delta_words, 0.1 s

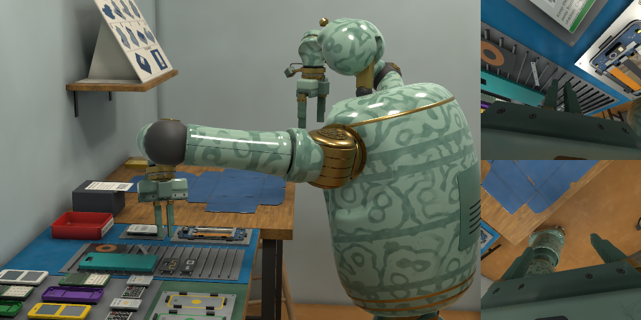R 204 315 1849, 0 100 0, 52 0 85, 110. L -169 508 1443, 8 94 -33, 97 0 26, 13. Base. Camera 548, 0 23 97, 100 -1 0

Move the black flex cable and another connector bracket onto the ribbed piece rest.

R right 0 tipaway 0 L right 50 up 4 away 24 cw 5 B500500500
